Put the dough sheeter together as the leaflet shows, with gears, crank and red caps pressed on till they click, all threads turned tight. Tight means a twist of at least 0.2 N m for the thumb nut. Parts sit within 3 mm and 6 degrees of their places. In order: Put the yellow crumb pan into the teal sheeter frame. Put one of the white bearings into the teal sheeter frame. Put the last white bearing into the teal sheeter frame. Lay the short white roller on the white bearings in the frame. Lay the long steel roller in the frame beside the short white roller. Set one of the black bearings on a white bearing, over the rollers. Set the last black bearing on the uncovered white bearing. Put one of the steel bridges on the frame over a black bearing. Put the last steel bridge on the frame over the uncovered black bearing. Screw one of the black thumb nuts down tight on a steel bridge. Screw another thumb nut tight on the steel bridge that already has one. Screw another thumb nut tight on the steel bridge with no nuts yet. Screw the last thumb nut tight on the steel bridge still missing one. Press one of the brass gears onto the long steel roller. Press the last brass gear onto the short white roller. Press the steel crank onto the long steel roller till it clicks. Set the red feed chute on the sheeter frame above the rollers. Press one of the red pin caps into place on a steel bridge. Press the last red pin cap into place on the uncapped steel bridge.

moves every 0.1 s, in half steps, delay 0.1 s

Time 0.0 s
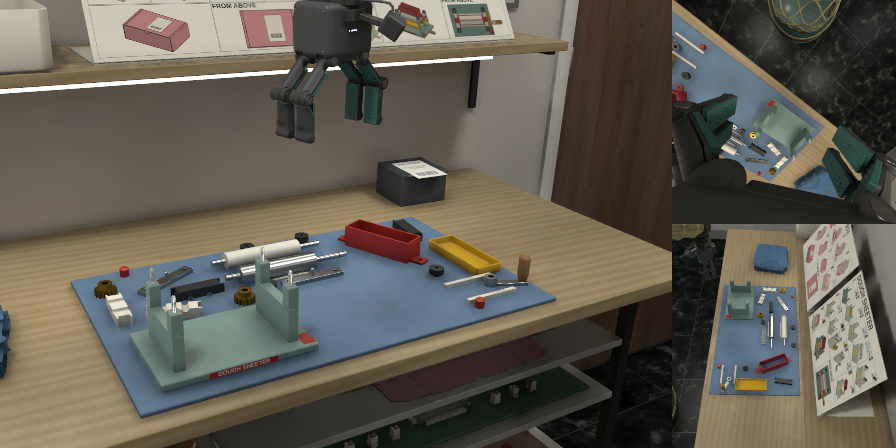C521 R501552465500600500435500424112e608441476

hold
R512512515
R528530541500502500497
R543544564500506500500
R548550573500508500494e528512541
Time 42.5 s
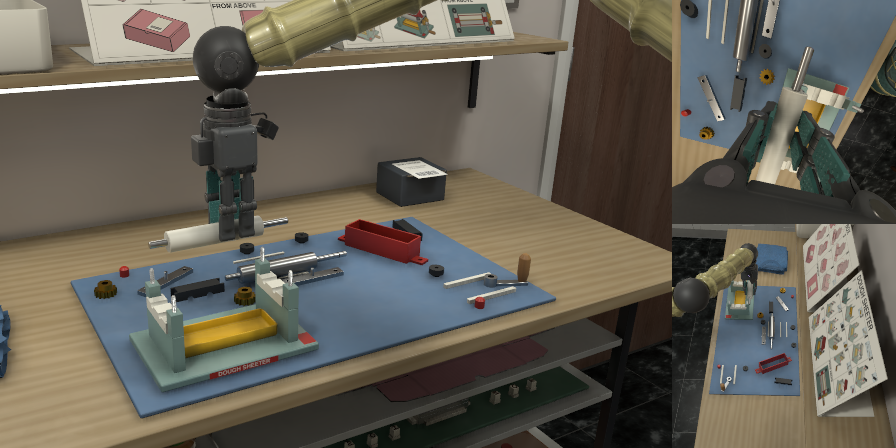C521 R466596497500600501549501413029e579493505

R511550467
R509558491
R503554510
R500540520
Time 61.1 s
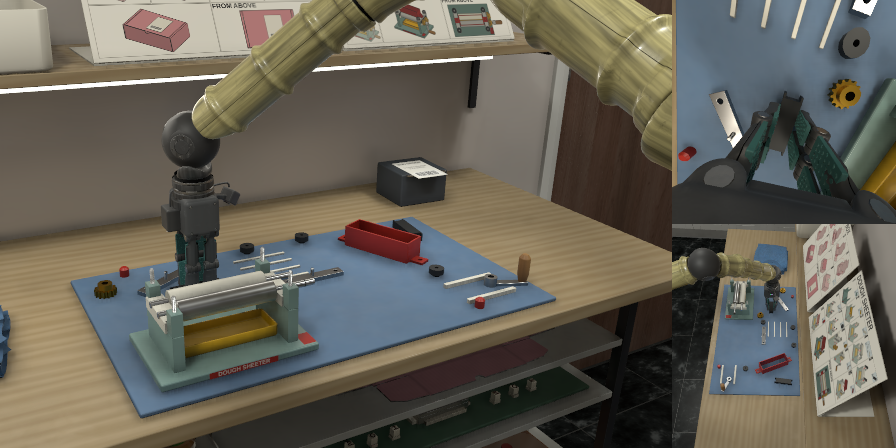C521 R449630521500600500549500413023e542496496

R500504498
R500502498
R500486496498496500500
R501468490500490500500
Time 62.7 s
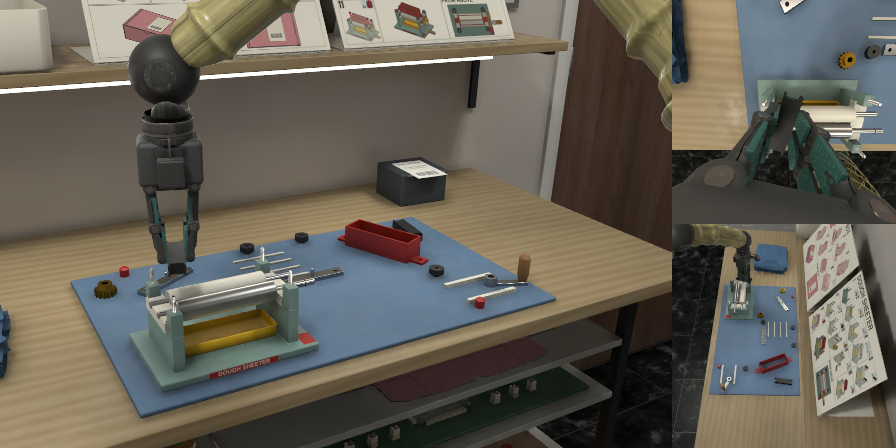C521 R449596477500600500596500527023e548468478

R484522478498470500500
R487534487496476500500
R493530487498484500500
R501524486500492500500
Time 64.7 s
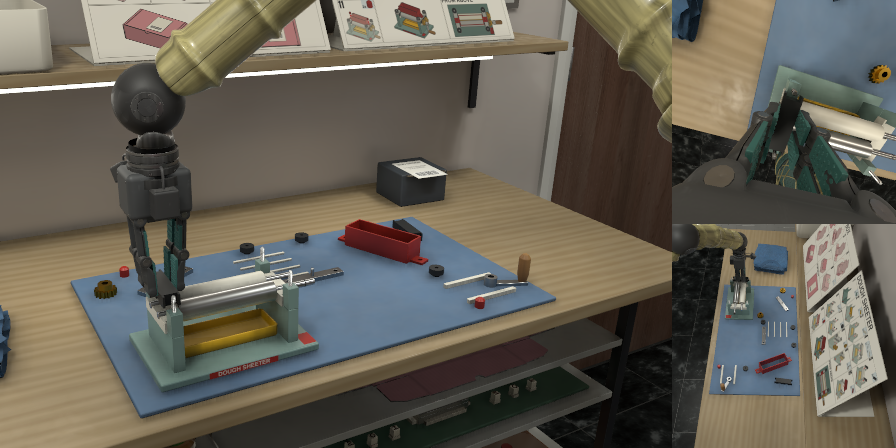C521 R446604471500600500587500549023e543475480

R500512504
R500514504
R500512502
R500500500
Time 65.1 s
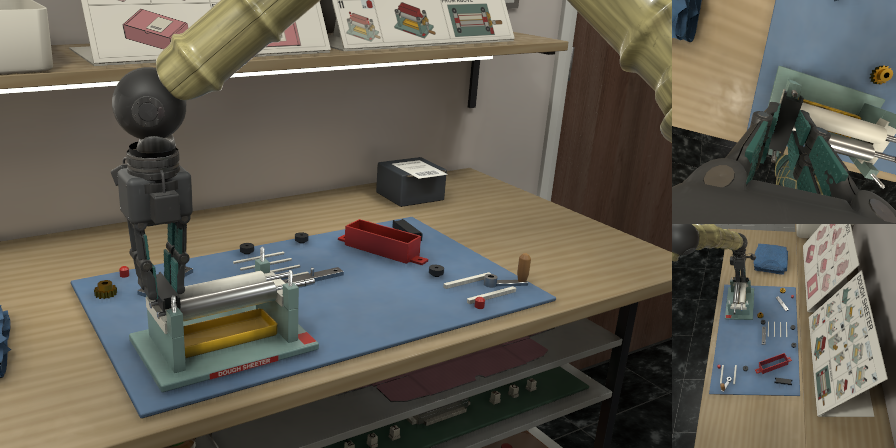C521 R446605471500600500587500549023e542476481

hold
hold
hold
hold
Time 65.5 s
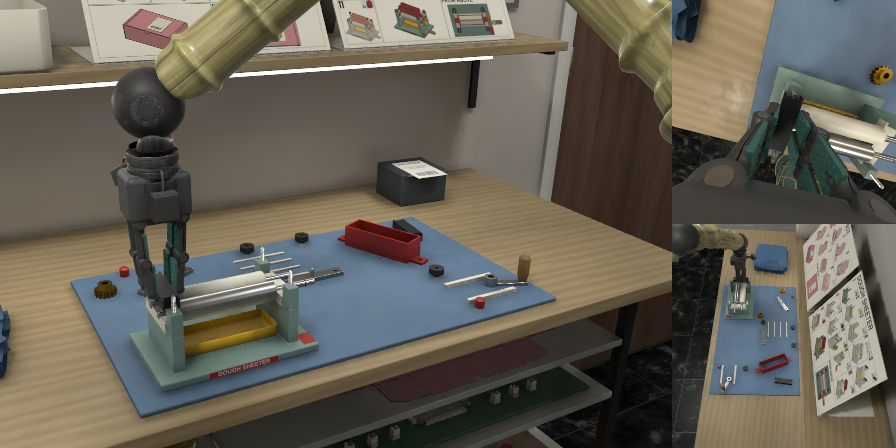C521 R446605471500600500587500549023e542476481

hold
R502496498
R502494498
hold
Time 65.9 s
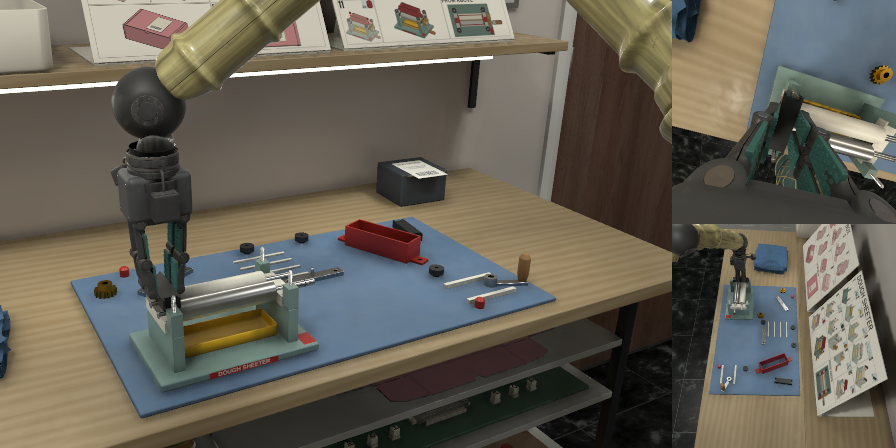C521 R446605471500600500587500549023e542476481

hold
R500496500
hold
hold
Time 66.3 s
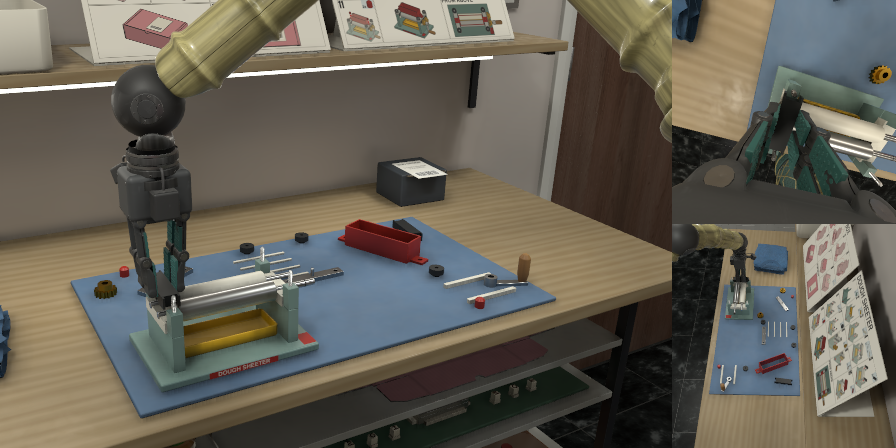C521 R446604471500600500587500549023e543476481

hold
R502496496
hold
R502496496
hold
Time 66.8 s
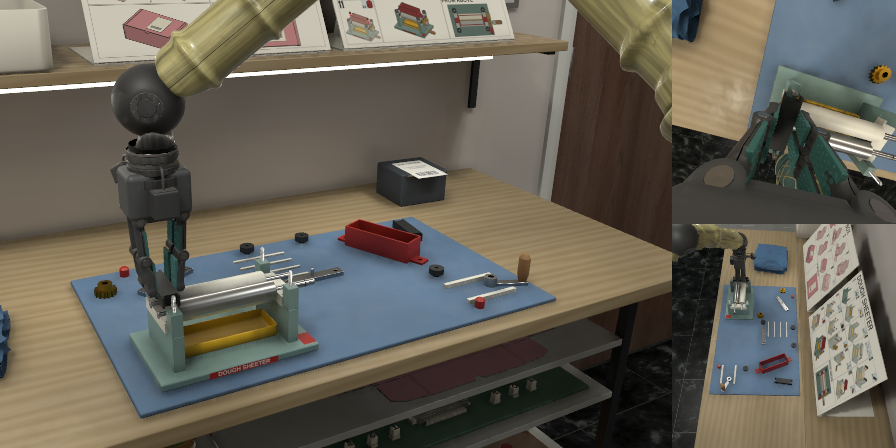C521 R446604471500600500587500549023e543475481

hold
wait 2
R502502498500498500500
R502506498
R502508498
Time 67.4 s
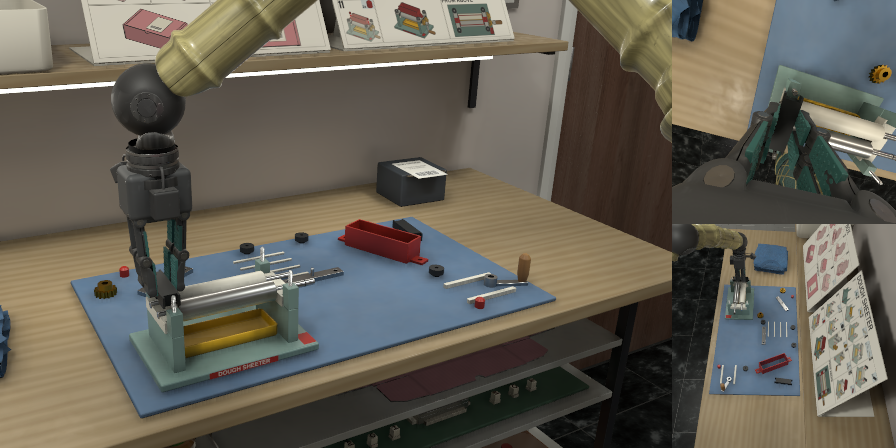C521 R446604471500600499587500549023e543475481

R500508500
R502498498
R500498500
R500498500
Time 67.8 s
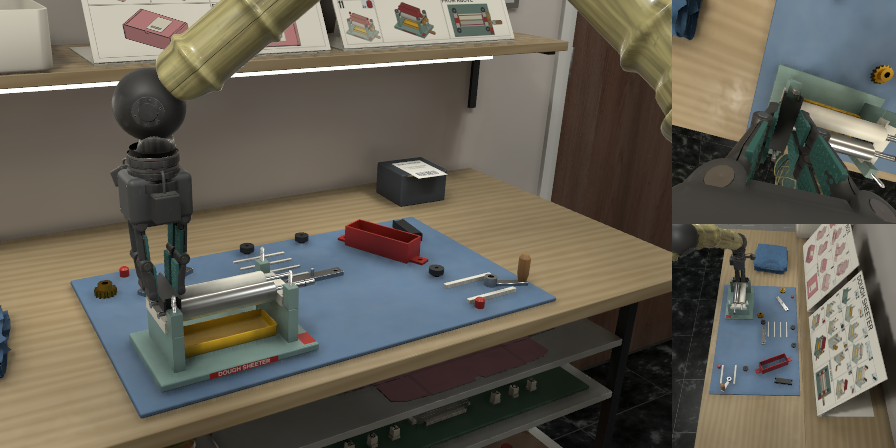C521 R446605471500600500587500550023e542476481

hold
hold
hold
hold
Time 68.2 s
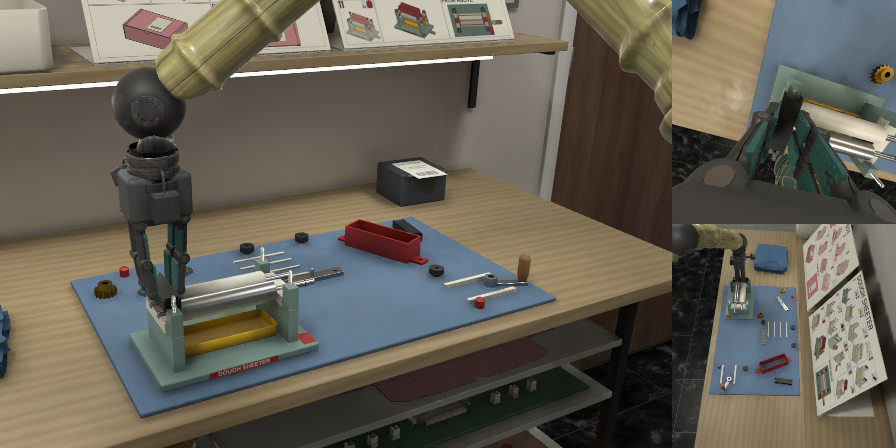C521 R446605471500600499587500550023e542476481

R500500498
hold
R502500498
hold
hold
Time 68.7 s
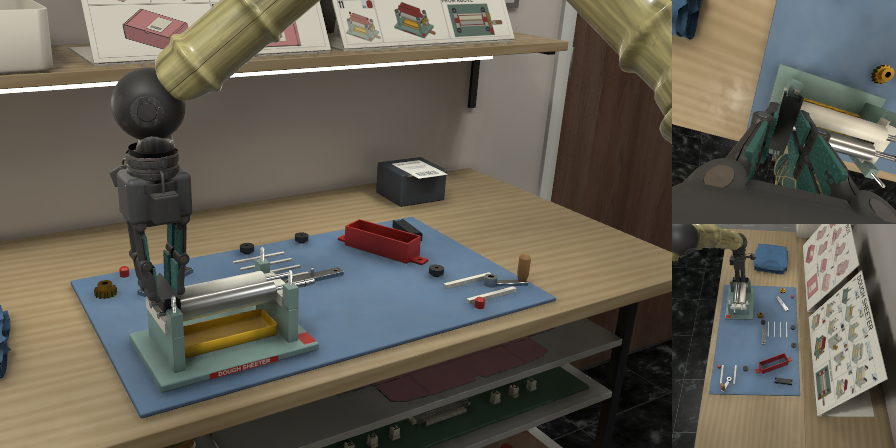C521 R446605470500600499587500550023e542476481

R502498502
hold
R500498500
R498500498
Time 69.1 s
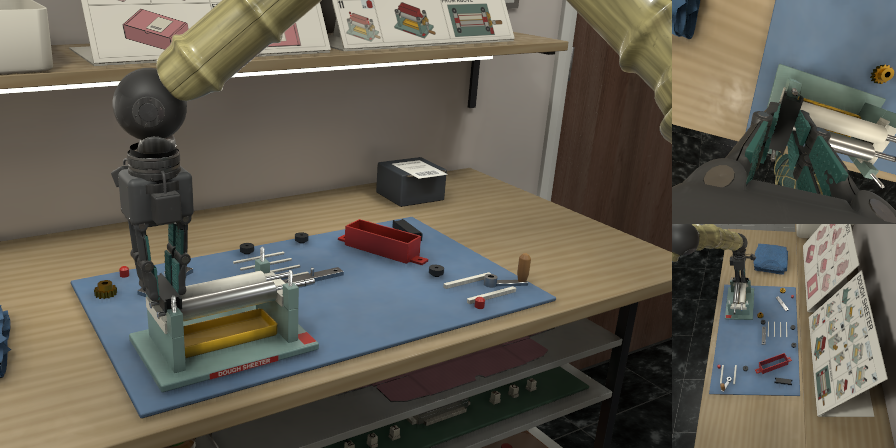C521 R446605471500600499587500550023e543476481

hold
R498498498
R500498498
hold
R502500500
